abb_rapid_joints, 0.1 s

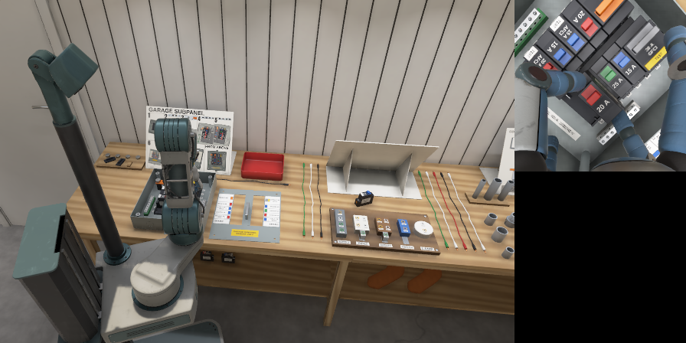R joints -47 -29 7 136 -10 21 104, 198 461 908, -10 29 -95, 91 -35 -20, 47, tips 0 -35 156, 98 0 156, 0 32 156, -98 0 155. Torso joints 595. Base. Camera 173 -675 1939, 22 73 -65, 96 -28 1
MoveAbsJ [-47.2,-29.0,6.7,136.4,-10.1,21.1,103.8], vmax, fine, tool0;
g_MoveTo 47.5;
Set_thumb [0.0,-34.9,156.3];
Set_index [97.5,0.0,155.5];
Set_middle [0.0,31.6,155.9];
Set_ring [-97.6,0.0,155.5];
Set_torso [595.0];
Set_base [0.0,0.0,0.0];

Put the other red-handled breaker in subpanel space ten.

MoveAbsJ [-47.1,-29.0,8.7,137.5,-9.9,17.7,103.0], vmax, fine, tool0;
g_MoveTo 32.5;
Set_thumb [0.0,-19.0,150.6];
Set_index [97.2,0.0,155.7];
Set_middle [0.0,9.8,147.0];
Set_ring [-97.3,0.0,155.6];
Set_base [0.1,0.0,0.0];
